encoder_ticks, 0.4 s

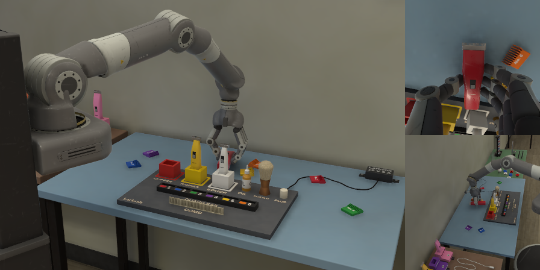R joints -4 73 15 56 -38 68 56, 740 129 51, -7 -5 -100, 59 -80 0, 34, tips 0 -29 175, 30 30 178, 0 29 177, -30 29 178. Torso joints 867. Base. Camera -419 -1117 732, 60 72 -33, 77 -64 0
1998,2873,2219,2687,1614,2824,2680,34,0,-29,175,30,30,178,0,29,177,-30,29,178,867,0,0,2048

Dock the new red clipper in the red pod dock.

2008,2754,2230,2727,1600,2925,2638,19,0,-11,169,30,18,175,0,19,175,-30,19,175,867,0,0,2048
